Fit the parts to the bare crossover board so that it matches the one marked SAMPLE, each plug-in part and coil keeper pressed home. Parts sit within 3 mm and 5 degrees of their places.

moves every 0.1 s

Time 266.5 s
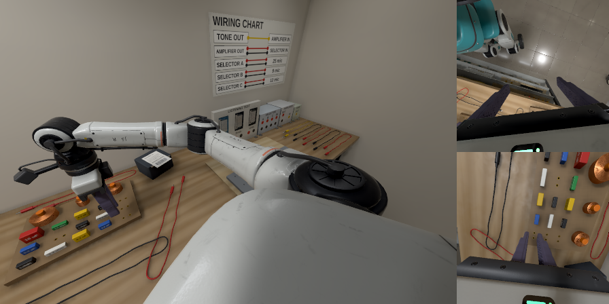C535 R414607321499600500439500579026e486551341 L421557174500600500457500410128e436525109 E436535

R548498523
R548500523
R548501523
R547501524
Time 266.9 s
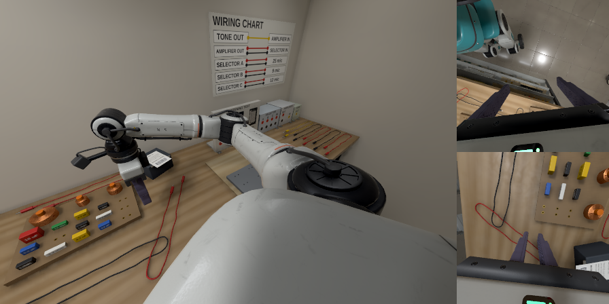C535 R435606332499600500439499579026e507551352 L421557174500600500457500410128e436525109 E436535

R547500524
R547501523
R547500523
R547500524
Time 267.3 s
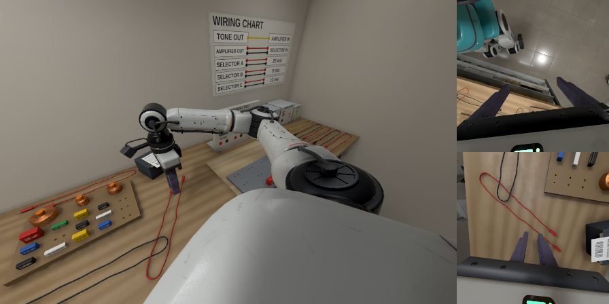C535 R456606342499600500439500579026e529550357 L421557174500600500457500410128e436525109 E436535

R547500524
R547501523
R547500523
R547500523
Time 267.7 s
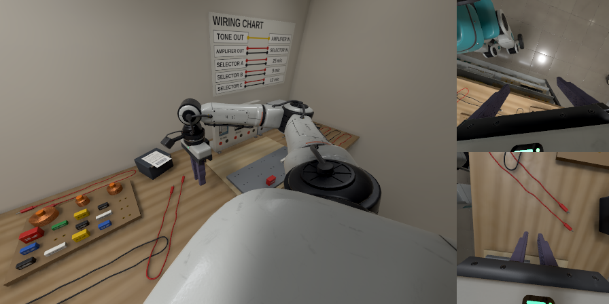C535 R477606353500600500439500579026e552545354 L421557174500600500457500410128e436525109 E436535

R547500524
R547500524
R547500524
R547500523
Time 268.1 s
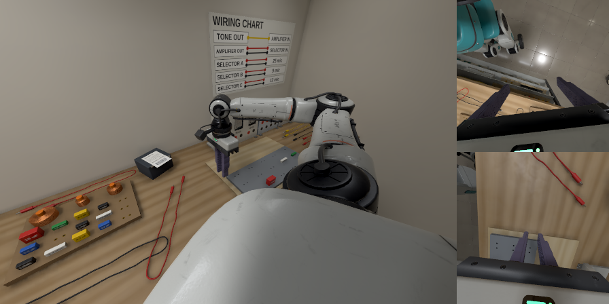C535 R497606364500600500439500579026e571537347 L421557174500600500457500410128e436525109 E436535

R547500523
R547500523e528490478
R547500524
R546500524
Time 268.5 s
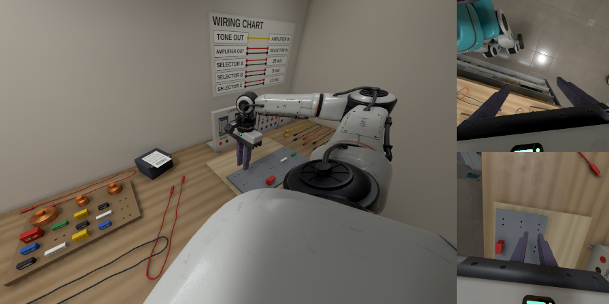C535 R518606374500600500439500579026e583532337 L421558174500600500457500410128e436525109 E436535

R547500524
R547500523
R547500523
R547500524e509501490
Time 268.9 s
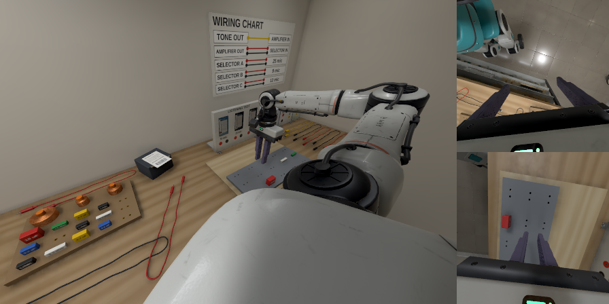C535 R539606385500600499439500579026e589529330 L421558174500600500457500410128e436525109 E436535

R547500524
R547501524
R546502523
R539504520
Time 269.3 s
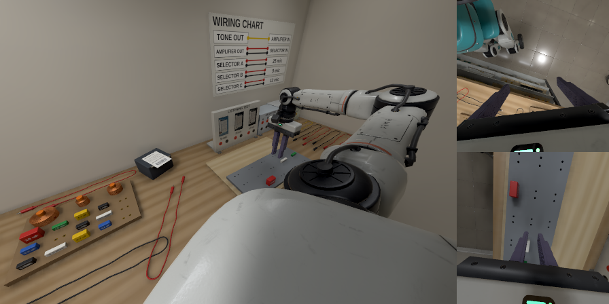C535 R560607395500600499439500579026e591530328 L421558174500600500457500410128e436525109 E436535

R530507516
R520508511
R512507506501501499500
R505506502
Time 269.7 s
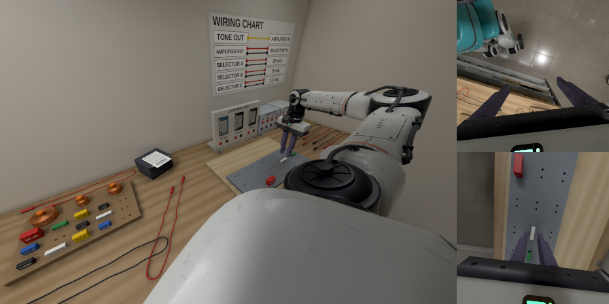C535 R570610400500600500440500580026e590531329 L421558174500600500457500410128e436525109 E436535

R502504501
R500502501
hold
hold
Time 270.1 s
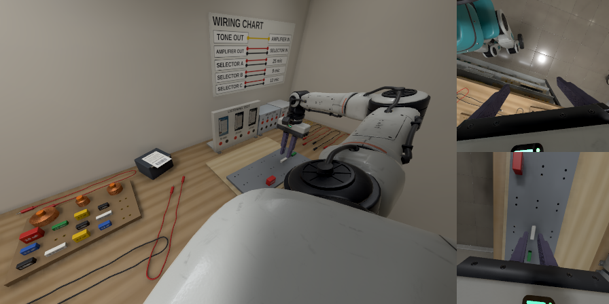C535 R570611401500600500440500580026e590531330 L421558174500600500457500410128e436525109 E436535

hold
hold
R500507500
R500515500
R500517500e500507501
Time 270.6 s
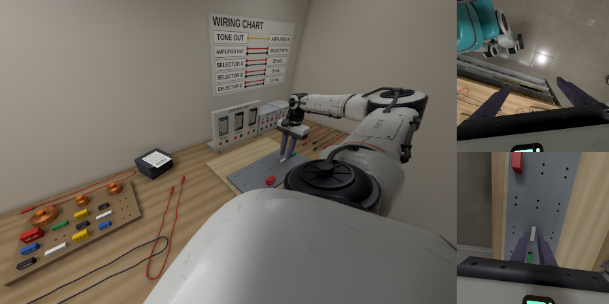C535 R570614401501600500440500580026e590531330 L421558174500600500457500410128e436525109 E436535

R500516500
R500511500
R500506500
hold
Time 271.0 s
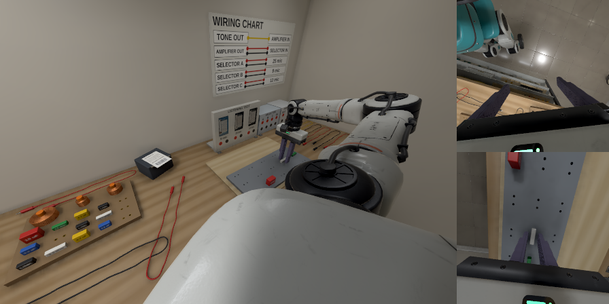C535 R570619401500600500440500580026e590533331 L421558174500600500457500410128e436525109 E436535

R500501500
R500500500500500500474
R500500500
hold
hold
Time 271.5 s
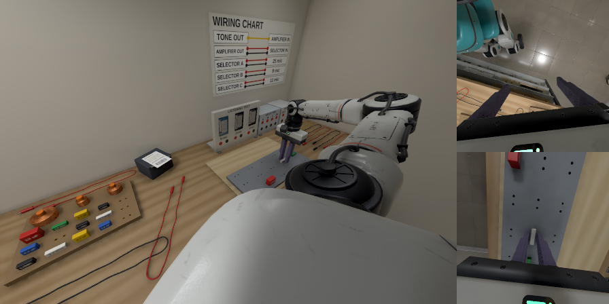C535 R570619401500600500440500580011e590533331 L421558174500600500457500410128e436525109 E436535

hold
hold
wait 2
R500493500
R499485499
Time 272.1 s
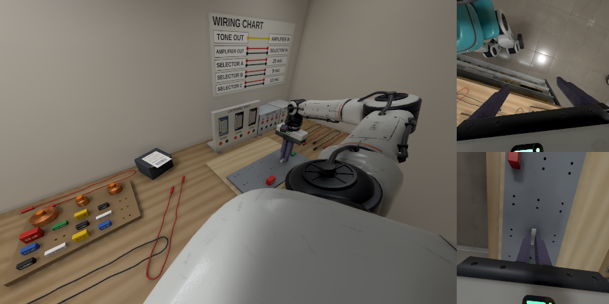C535 R570618401500600500440500580011e590533330 L421558174500600500457500410128e436525109 E436535

R495476498
R489469496
R474471492
R460477488e499497500
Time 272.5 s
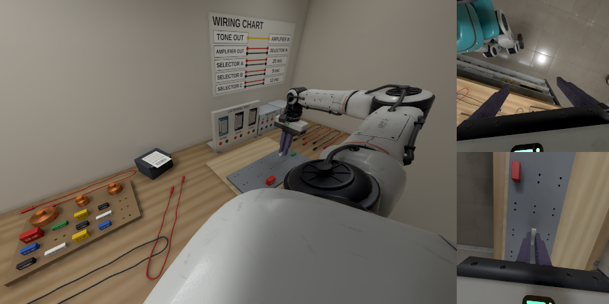C535 R564606399500600500440500580011e590529329 L421558174500600500457500410128e436525109 E436535

R453487485e496501505
R451495484
R450499483
R449500483
